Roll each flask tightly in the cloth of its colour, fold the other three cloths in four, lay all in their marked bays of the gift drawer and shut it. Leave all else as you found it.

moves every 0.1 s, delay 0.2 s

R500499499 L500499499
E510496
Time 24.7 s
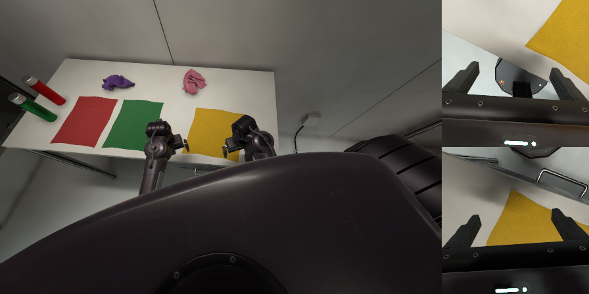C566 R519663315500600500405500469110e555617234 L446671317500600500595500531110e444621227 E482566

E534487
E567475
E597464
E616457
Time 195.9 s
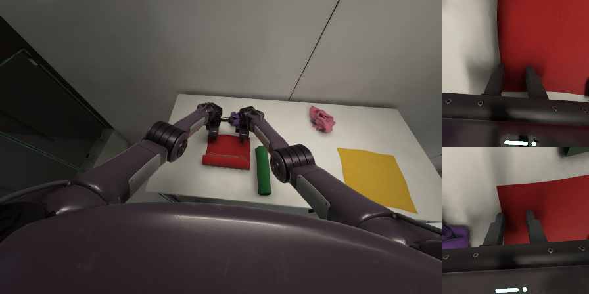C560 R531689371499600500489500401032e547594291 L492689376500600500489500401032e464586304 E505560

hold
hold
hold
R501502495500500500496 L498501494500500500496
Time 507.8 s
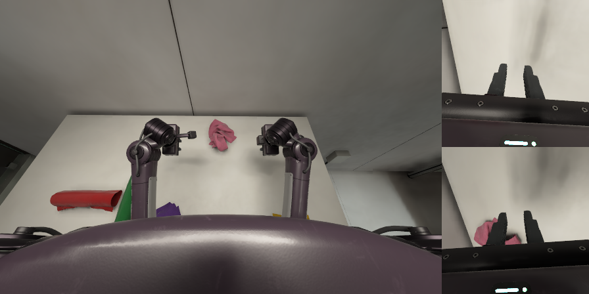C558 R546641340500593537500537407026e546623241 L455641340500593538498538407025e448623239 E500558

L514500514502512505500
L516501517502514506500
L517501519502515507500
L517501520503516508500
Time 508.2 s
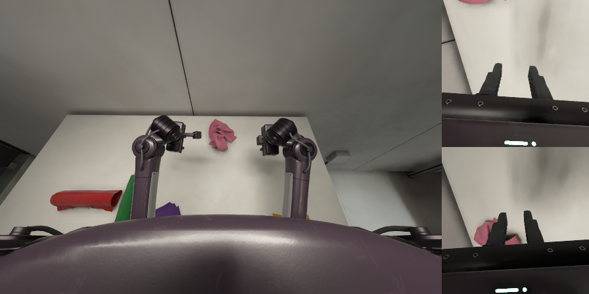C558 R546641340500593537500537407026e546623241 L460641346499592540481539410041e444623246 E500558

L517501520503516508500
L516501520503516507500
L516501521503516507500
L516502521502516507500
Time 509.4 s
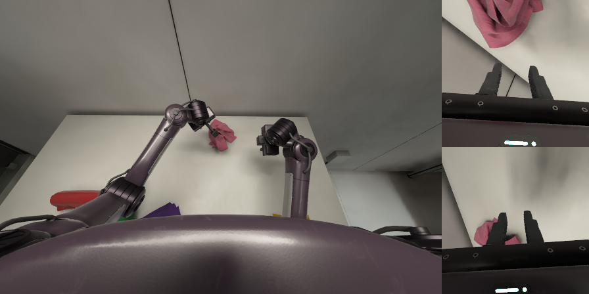C558 R546641339500593537500537407026e546623240 L482645376499586551415526454041e430608281 E500558

L513502523503515509500
L513502523503515509500
L513502523503514509500
L512502523502514509500
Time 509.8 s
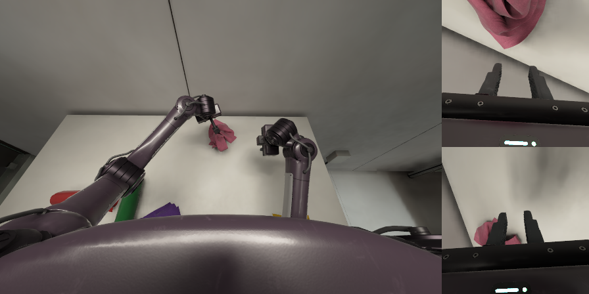C558 R546641339500593537500537407026e546623240 L488646387499584554404515476041e432598292 E500558

L510501520502512507500
L508501515502509505500
R500499498 L505500509502507503500
L503499504501504502500
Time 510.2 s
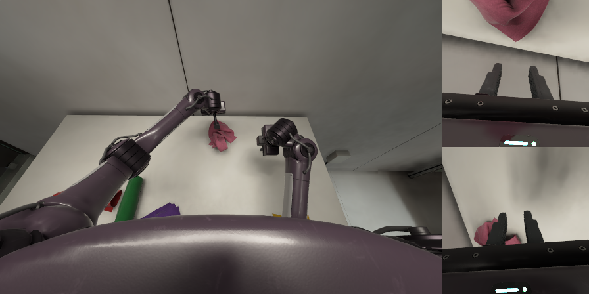C558 R546641339500593537500537407026e546623240 L492648397499583556400503495041e438590299 E500558

L501499501
hold
hold
hold
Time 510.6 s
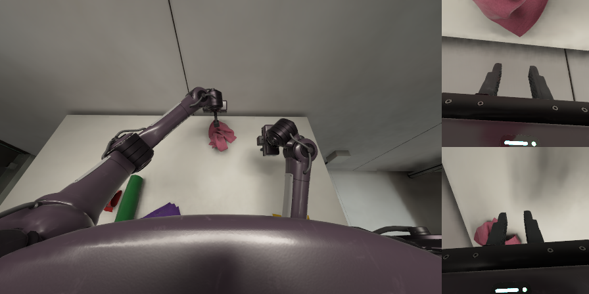C558 R546641339500593537500537407026e546623240 L494648399500582557400500500041e439589300 E500558

R500501499 L499502498
R500508499e501508504 L500508498e503508500
R499516499e501517503 L500516499e503517500
R500522499e503522502 L500522499e503520501
R500525499e506522501 L499524499e503520501
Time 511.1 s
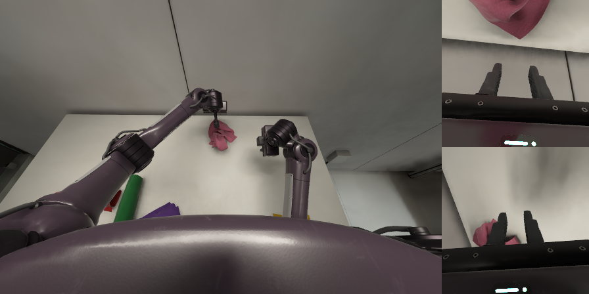C558 R546642339500593537500537407026e546623240 L494648400500582557400500500041e439589300 E500558

R499523499e504521502 L499522499e503520501
R500520499e501520503 L500520498e502519501
R500516499e498520504 L500516498e502519501
R500510498e494516505 L499509499e501516501
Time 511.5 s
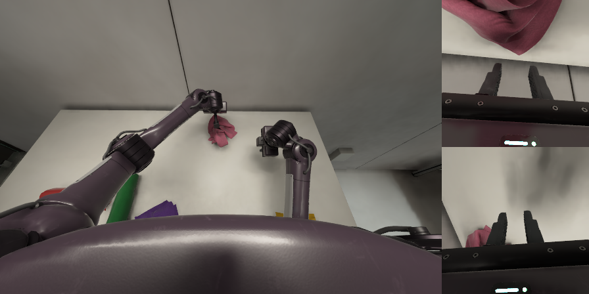C558 R546643339500593537500537407026e548623240 L494650399500582557400500500041e440589299 E500558

hold
R499499499
L500499498
hold
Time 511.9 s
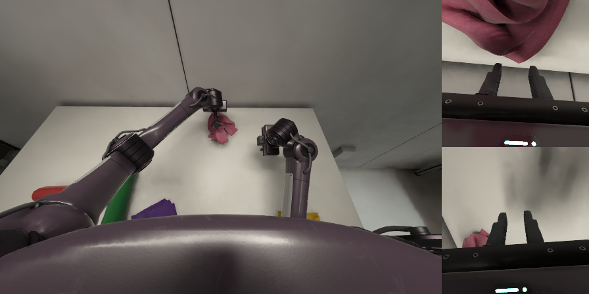C558 R546641339500593537500537407026e546623240 L494648400500582557400500500041e439589299 E500558

hold
L500501500
L500502501
L501503502500501500500
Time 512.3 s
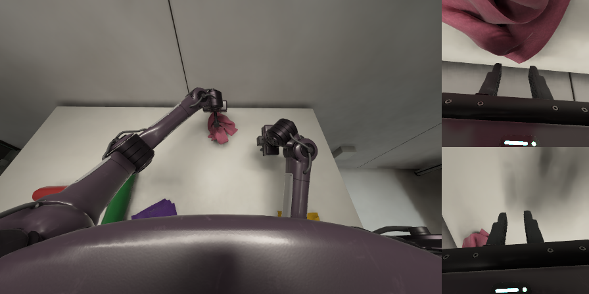C558 R546641339500593537500537407026e546623240 L494648400500582557400500500041e440589300 E500558

L502506503
L503509504
L502511503
L501510501
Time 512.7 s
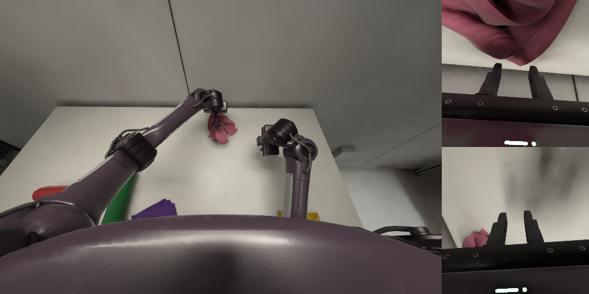C558 R546641339500593537500537407026e546623240 L495651402501582557400500501041e443588300 E500558

L501509499
L500506499
L499503498
L499501498
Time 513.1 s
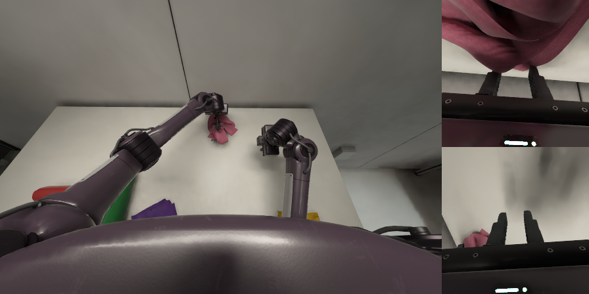C558 R546641339500593537500537407026e546623240 L495656402500582557400500500041e445588300 E500558

hold
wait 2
L499502499
L499503498
L499503498
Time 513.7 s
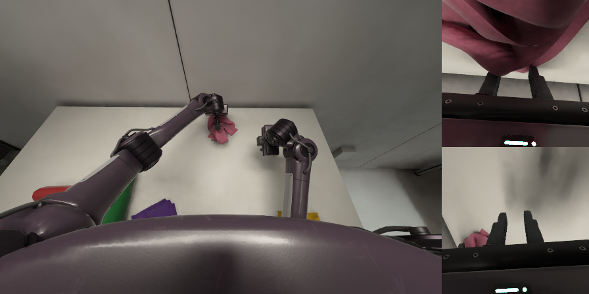C558 R546641339500593537500537407026e546623240 L495656403501582557400500501041e445588301 E500558

L499504498
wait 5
L499504498500500500493
hold
hold
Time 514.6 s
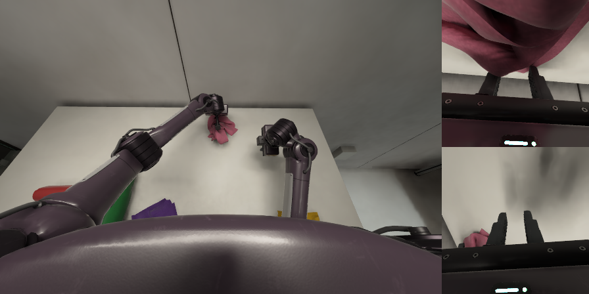C558 R546641339500593537500537407026e546623241 L495656403500582558400500501041e445588301 E500558

L499504498499500500504
L499505498499500500504
L499504498499500500504
hold
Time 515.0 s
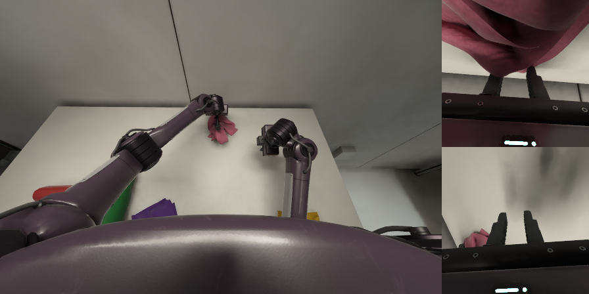C558 R546641340500593537500537407026e546623241 L495656403500581558400500500035e445588301 E500558

L499504498499500500504
L499504498499500500504
L499505498499500500504
L499504498499500500504
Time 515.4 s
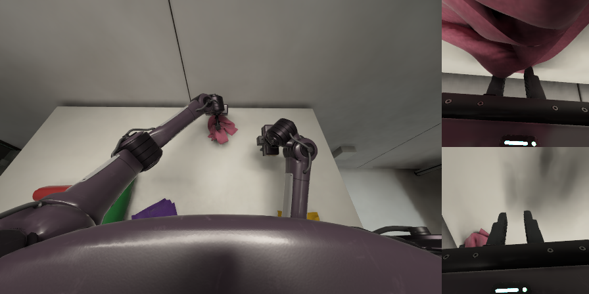C558 R546641340500593537500537407026e546623241 L495656403500582558400500500023e446588301 E500558

L499504498500500500504
L499504498500500500504
L499504498499501500504
L499505498499501501504
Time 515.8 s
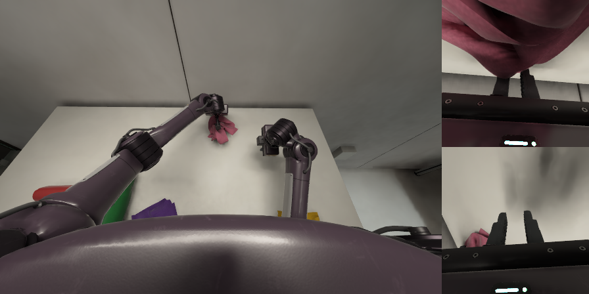C558 R546641339500593537500537407026e546623241 L495656403500581558400500500011e445588301 E500558

L499505498499500501504
L499504497499500500504
L499504498499500500504
L499504498499500500504
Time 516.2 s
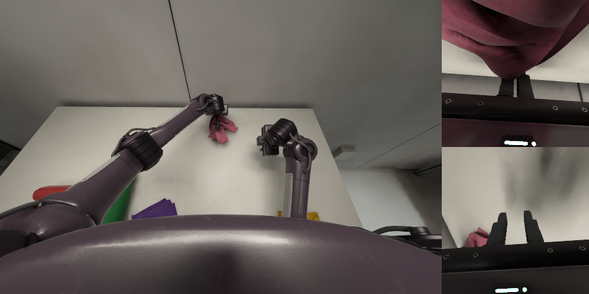C558 R546641340500593537500537407026e546623241 L495656403500582558400499501003e446588301 E500558

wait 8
L499505498
hold
L499504498
hold
hold
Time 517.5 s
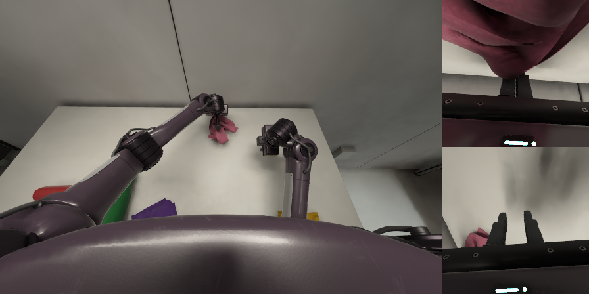C558 R546641339500593537500537407026e546623241 L495656403500582558400500501002e446588301 E500558

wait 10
L499499498500500500500
L498497496
L498491495
L497483493500499499500
L496475490500498498500
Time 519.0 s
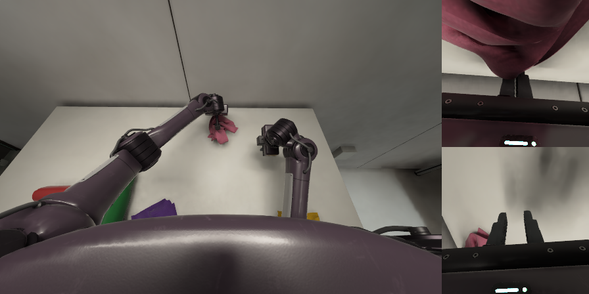C558 R546641339500593537500537407026e546623240 L495655402500582558400499501002e443588300 E500558

L496471487499497498500
L496471486499495496500
L495472484500493495500
L493472483501492495500
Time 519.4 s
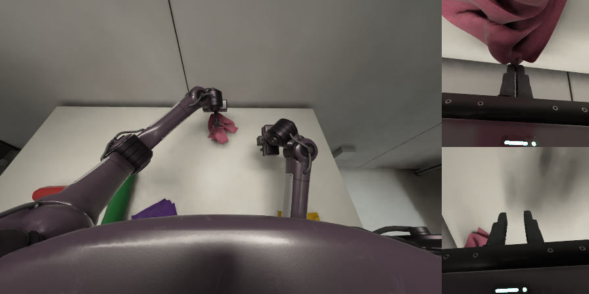C558 R546641339500593537500537407026e546623240 L493643397501582557400504496002e437590299 E500558

L493472482500491494500
L493474480500491494500
L493476479500491494500
L492480478501490493500
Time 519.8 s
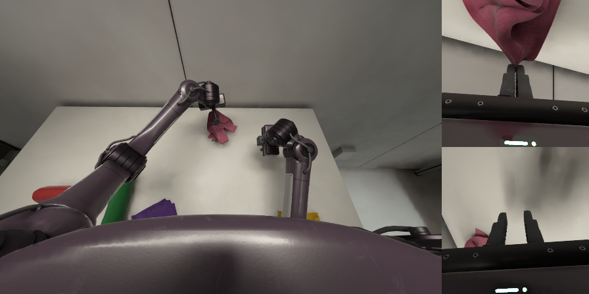C558 R546641339500593537500537407026e546623240 L490631389501581558402512484002e433596294 E500558

L493484478501489492500
L494489480500489492500
L494493483500489492500
L495495484501489492500
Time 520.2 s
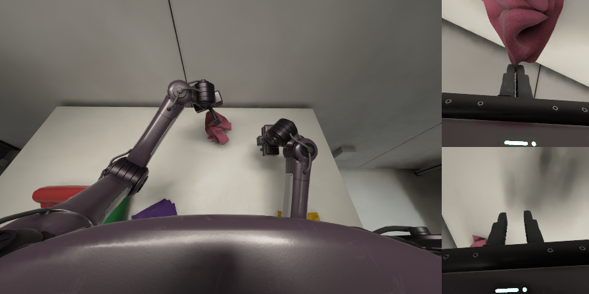C558 R546641339500593537500537407026e546623240 L487624380501581559408524469002e435604287 E500558

L495495484502489492500
L495495484502489492500
L495495484501490492500
L495496485501490492500
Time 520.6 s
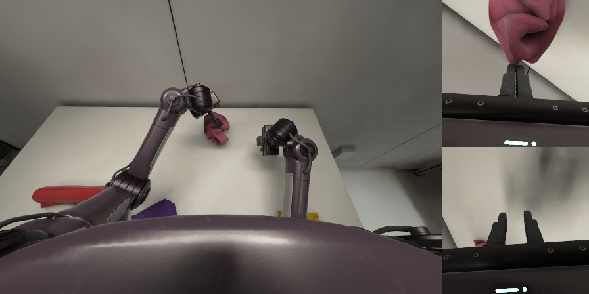C558 R546641339500593537500537407026e546623240 L485622374501579561418536455002e434610279 E500558

L496496485501489492500
L495496485501489492500
L495497485501490492500
L495498485501490492500
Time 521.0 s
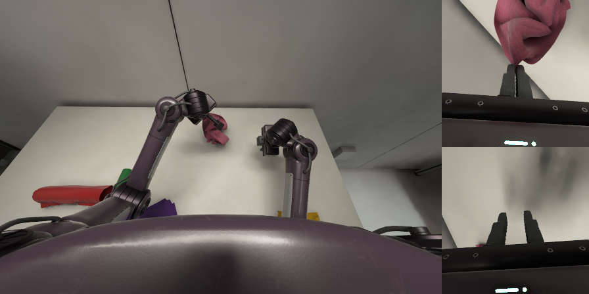C558 R546641339500593537500537407026e546623240 L483620367501578562432546443002e435614273 E500558

L496498485501490492500
L496499485502490492500
L495500485502490492500
L495501484501490492500
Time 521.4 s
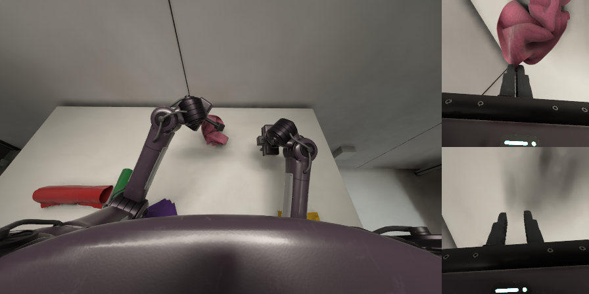C558 R546641339500593537500537407026e546623241 L481620361501577564448555435002e431616266 E500558

L496501484500490492500
L496503484501490491500
L496505484501490491500
L495506484501490492500
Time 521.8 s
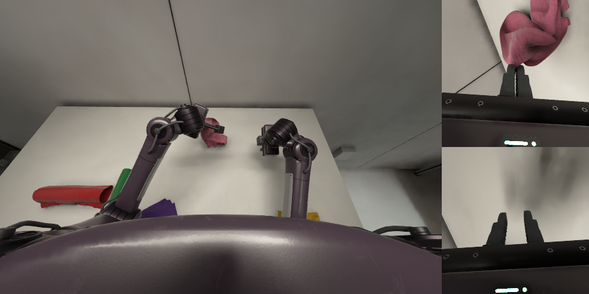C558 R546641339500593537500537407026e546623241 L478621354501576565466562429002e426618260 E500558

L496507484501490492500
L496508484501491492500
L496508484500491492500
L497507487500492493500
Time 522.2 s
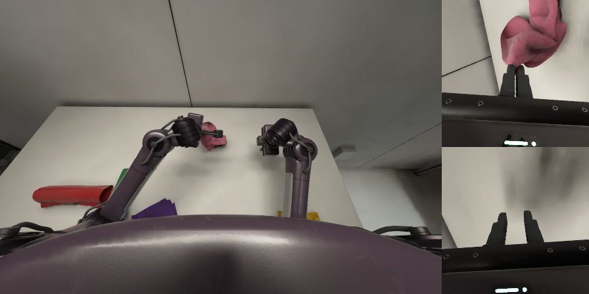C558 R546641340500593537500537407026e546623241 L477624348500575566485566426002e416616256 E500558

L498506489501494494500
L498503493501496496500
L499502495500497498500
L500501497
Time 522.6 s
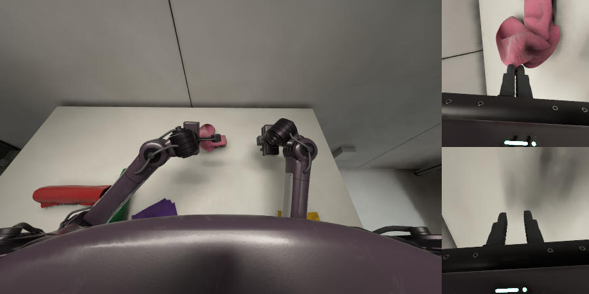C558 R546641340500593537500537407026e546623241 L475627343501574567499567426002e409613254 E500558

hold
hold
R500497499 L501498499e499498499
R500492499e501493502 L500493499e499493500
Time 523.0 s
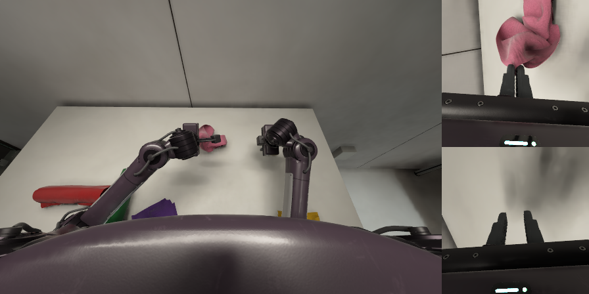C558 R546641340500593537500537407026e546623241 L475627343500574567500567426002e408613254 E500558

R500486499e502486502 L500486499e500486501
R500480499e500481502 L500479499e502482500
R501475499e496479503 L501475498e507484498
R501475499e496479503 L500474499e506483499
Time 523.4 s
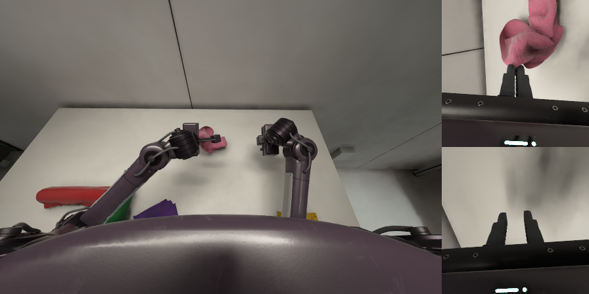C558 R546641340500593537500537407026e546623241 L475627343500574567500567426002e409613253 E500558

R500477499e499479503 L500477499e504482500
R500479499e501480502 L500479499e501480501
R500480499e502480501 L500480499e500480501
R501480499e501480501 L500480499e501481500
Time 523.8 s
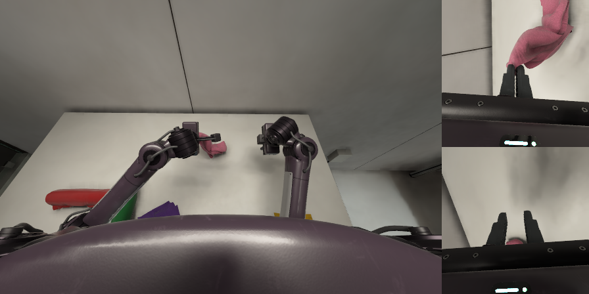C558 R546639340500593537500537407026e544622242 L475625343500574567500567426002e410614253 E500558

R501480498e501480501 L500480499e501481501
R500479498e501480502 L501479499e501480501
R500480499e502480502 L501480499e500480501
R500481499e503481502 L500482498e500480501
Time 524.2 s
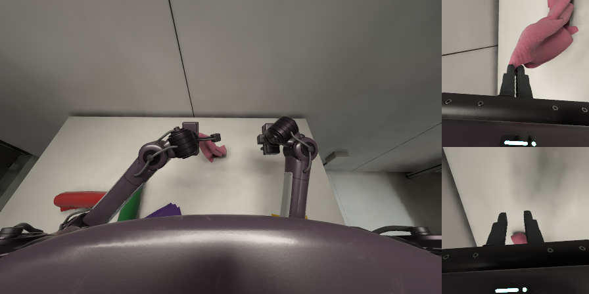C558 R546640339500593537500537407026e544622241 L475625343500574567500567426002e410614253 E500558

R500485499e506481500 L500485499e495477502
R500492499e507487500 L500491499e495482502
hold
R501499499
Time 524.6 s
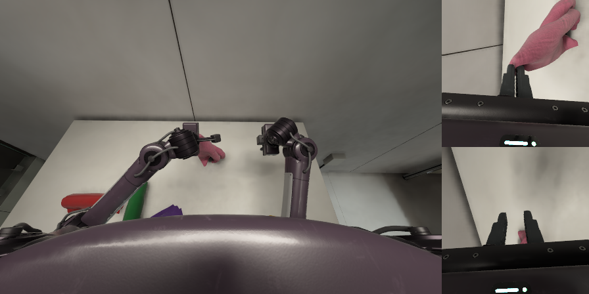C558 R546641340500593537500537407026e546623241 L475628343500575567500567425002e408612253 E500558

hold
L501498499
hold
hold
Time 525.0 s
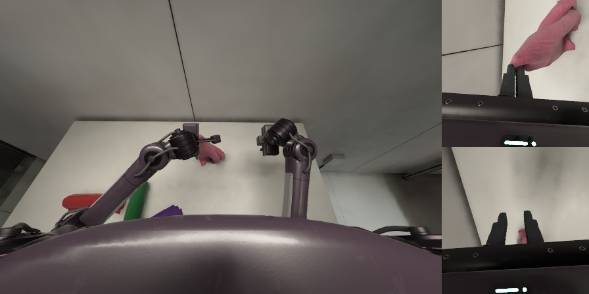C558 R546641340500593537500537407026e546623241 L475627343500574567500567426002e408612253 E500558

hold
hold
hold
hold
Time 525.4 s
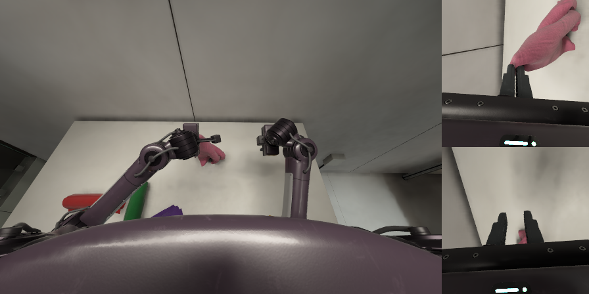C558 R546641340500593537500537407026e546623241 L475627343500574567500567426002e408612253 E500558

hold
hold
hold
hold
